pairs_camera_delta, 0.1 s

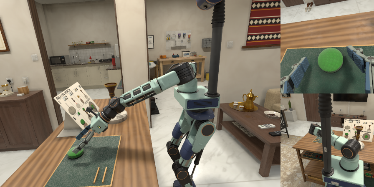R -317 252 770, -72 69 1, -26 -28 92, 103. Camera 525, -6 -95 -30

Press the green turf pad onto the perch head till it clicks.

position x=-6 y=+20 z=+5 rotation rx=-0.1 ry=+0.0 rz=+0.0
